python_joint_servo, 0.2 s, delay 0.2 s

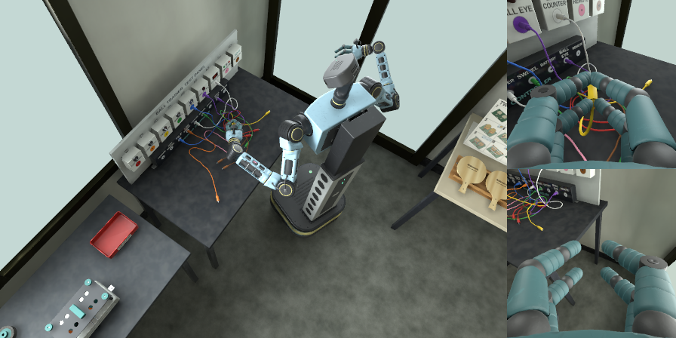R joints -19 39 48 118 105 -84 40, 404 -358 254, 58 70 -42, 77 -64 0, 22, tips 19 -19 131, 19 19 131, -19 19 131, -19 -19 131. L joints -38 16 47 128 100 -62 27, 376 358 171, 82 -49 -28, -51 -86 0, 0, tips 19 4 130, 19 -6 131, -19 -5 130, -19 11 131. Torso joints 664. Base. Camera -544 887 1731, 37 -27 -89, -55 -84 3
right.servo_j([-0.334, 0.685, 0.829, 2.063, 1.839, -1.464, 0.703])
right.gripper.move(0.022)
right.move_thumb(0.019, -0.019, 0.131)
right.move_index(0.019, 0.019, 0.131)
right.move_middle(-0.019, 0.019, 0.131)
right.move_ring(-0.019, -0.019, 0.131)
left.servo_j([-0.670, 0.282, 0.815, 2.232, 1.752, -1.076, 0.470])
left.gripper.move(0.000)
left.move_thumb(0.019, 0.004, 0.130)
left.move_index(0.019, -0.006, 0.131)
left.move_middle(-0.019, -0.005, 0.130)
left.move_ring(-0.019, 0.011, 0.131)
torso.move(0.664)
base.move(0.000, 0.000, 0.000)

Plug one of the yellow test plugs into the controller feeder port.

left.servo_j([-0.671, 0.223, 1.013, 2.106, 1.746, -0.989, 0.496])
left.move_thumb(0.019, -0.016, 0.118)
left.move_index(0.019, 0.026, 0.109)
left.move_middle(-0.019, 0.025, 0.109)
left.move_ring(-0.019, -0.024, 0.109)
